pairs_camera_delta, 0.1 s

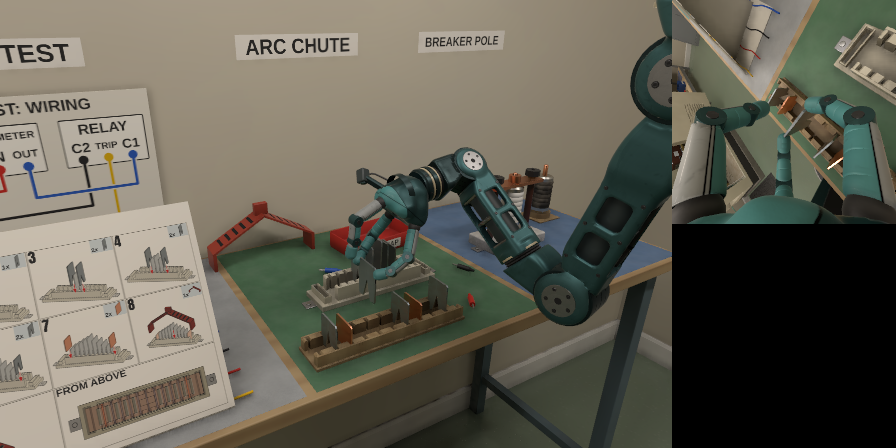R 46 60 814, -58 82 -2, 65 48 58, 50, tips 0 -28 150, 31 18 152, -30 18 152. Base. Camera 1361, -1 -93 -38

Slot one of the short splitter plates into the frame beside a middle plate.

position x=-12 y=-20 z=+45 rotation rx=+0.0 ry=+0.0 rz=-0.1 grip=-15 thumb thumb_x=+0 thumb_y=-1 thumb_z=+0 index index_x=-9 index_y=-5 index_z=-3 middle middle_x=+8 middle_y=-5 middle_z=-3 | base forward=+0 left=+0 turn_left=+0.0
